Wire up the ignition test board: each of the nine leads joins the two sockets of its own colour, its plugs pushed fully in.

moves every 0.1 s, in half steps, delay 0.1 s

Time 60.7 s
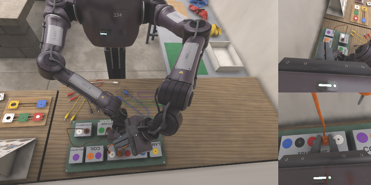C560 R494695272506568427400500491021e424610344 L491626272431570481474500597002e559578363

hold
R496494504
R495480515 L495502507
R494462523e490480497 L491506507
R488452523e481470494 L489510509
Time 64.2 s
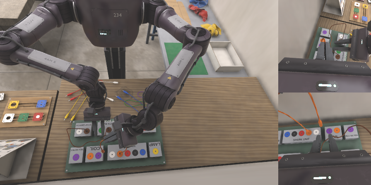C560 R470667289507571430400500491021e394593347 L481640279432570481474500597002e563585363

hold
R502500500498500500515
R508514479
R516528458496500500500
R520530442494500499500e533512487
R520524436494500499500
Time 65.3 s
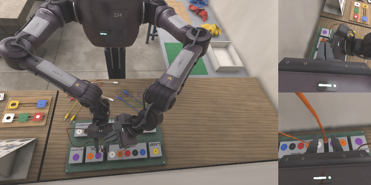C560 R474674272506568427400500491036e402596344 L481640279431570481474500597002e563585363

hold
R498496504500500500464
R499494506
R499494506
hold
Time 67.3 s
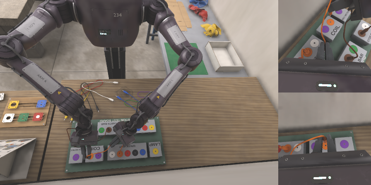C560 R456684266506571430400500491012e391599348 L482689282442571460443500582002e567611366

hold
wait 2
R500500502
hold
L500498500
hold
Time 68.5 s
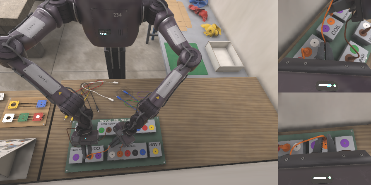C560 R456686268506571430400500491012e391599348 L482689282442571460443500582002e567612366

R501520506
R502516502
R500516500e516504494 L504494504
R500522502e514508495 L518470514
R500526502 L530448521
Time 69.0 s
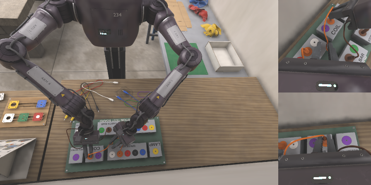C560 R456690268506571430400500492012e392602347 L483688283442571460443500582018e567612366

R500524502 L524462516
hold
hold
hold
hold
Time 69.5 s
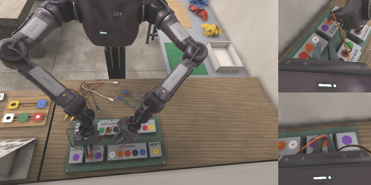C560 R456691268506570428400500492012e393603347 L486682285442571459443500582018e573608368

hold
L500500498
L500500496
hold
hold
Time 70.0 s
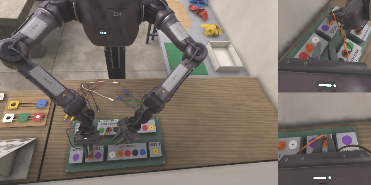C560 R456691268506570428400500492012e393603347 L486682285442571459443500582018e572608368

R500522502
hold
R500510502
R500490502
R500466498 L502500500
R499440492
R499436490
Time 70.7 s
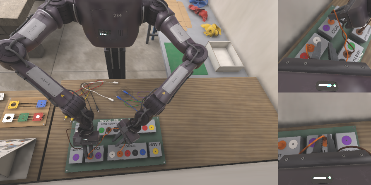C560 R456688267506572431400500491012e392601347 L487683284442571460443500582018e573608368

R498480504
R500502502
R500506500
hold
hold
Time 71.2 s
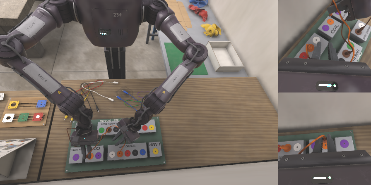C560 R456684267506571430400500491012e391599348 L487682284442571460443500582018e573608369

hold
hold
hold
hold
hold
hold
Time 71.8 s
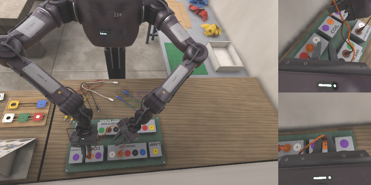C560 R456684267506571430400500491012e391599348 L487682284442571459443500582018e573608369

hold
hold
R499512510
R499524514
R501526512
R501520506
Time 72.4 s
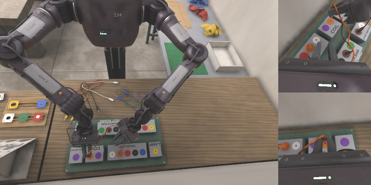C560 R456686268506571430400500492012e391600348 L487682284442571460443500582018e573608369

R500518500
R500518500
R500522502
R500526504
R498526504
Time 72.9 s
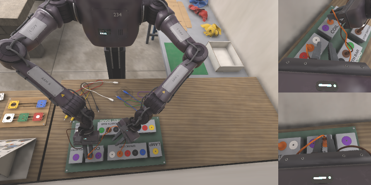C560 R456691268506570429400500492012e392602347 L487682285442571459443500582018e573608368

hold
hold
hold
hold
R498502502
R498480502e500482498
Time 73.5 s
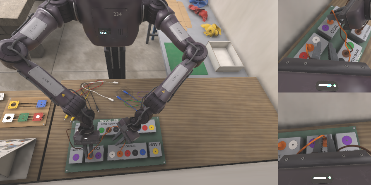C560 R456691268506569428400500492012e392603347 L487682285442571459443500582018e572608368

R500454496
R499434490
hold
R498494504
R500506500
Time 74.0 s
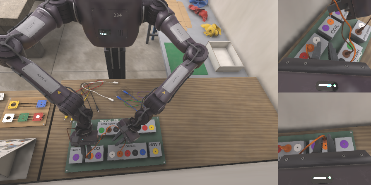C560 R456683267506571430400500491012e390598348 L487682285442571459443500582018e573608369

hold
hold
hold
hold
hold
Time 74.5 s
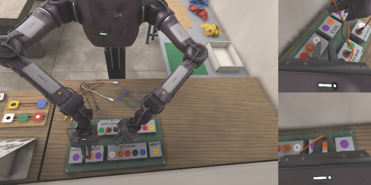C560 R456684266506571430400500491012e391598348 L487682284442571460443500582018e573608369

hold
hold
R500496502498500500500
R500492504494500499500
R498490504490500499500
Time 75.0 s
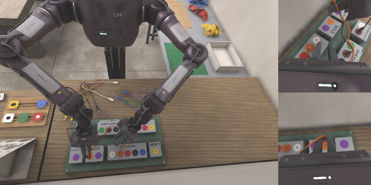C560 R456683266506570429400500492012e391598348 L487682284442571460443500582018e573608369

R498494504488500499500
R498500504490500499500
R500506504494500499500
hold
hold
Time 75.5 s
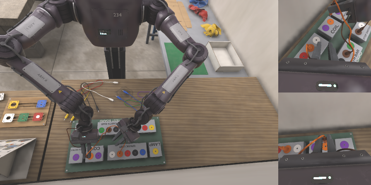C560 R456683267507564424400501492012e389599348 L487682284442571459443500582018e573608369

hold
R499514510
R497528514
R499528512
R498520504
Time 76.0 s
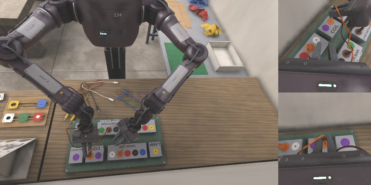C560 R456687268507565424400500491012e389600348 L487682284442571460443500582018e573608369

R500518500
R500518500
R500526502500498500500
R500536502
R498530500
